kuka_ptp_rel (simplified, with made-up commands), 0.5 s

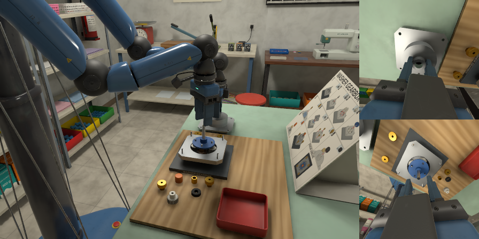R joints -22 26 81 0 -107 -12, 549 -25 1010, 0 0 -100, 56 -83 0, 40. L joints 4 28 59 0 -86 -16, 597 249 905, 0 0 -100, -22 -98 0, 34. Torso joints 825. Base. Camera 577 -752 1367, -13 89 -44, 99 13 -3

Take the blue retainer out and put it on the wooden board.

R: PTP_REL {A1 -0.39, A2 -0.73, A3 -10.96, A4 -0.08, A5 11.94, A6 -1.10}
R: GRIP(0.4)
L: PTP_REL {A1 0.05, A2 -0.01, A3 -0.01, A4 0.03, A5 0.03, A6 -0.06}
L: GRIP(23.6)
